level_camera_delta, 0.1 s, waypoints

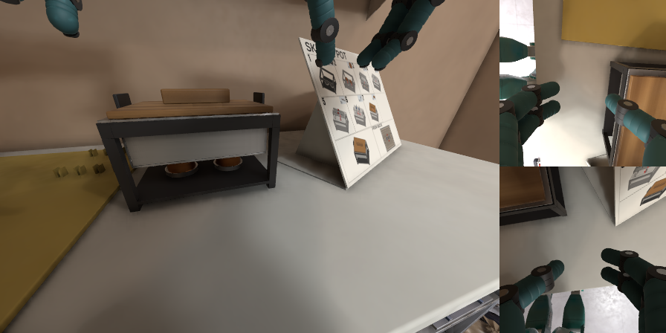R 107 -35 208, -4 98 19, 98 0 19, 40, tips 0 -29 145, 12 28 147, -12 28 147. L -142 -56 142, -8 100 -5, -29 2 96, 49, tips 0 34 145, 12 -33 146, -12 -33 146. Base. Camera 180, 0 43 90, 100 0 0

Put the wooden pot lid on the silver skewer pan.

done
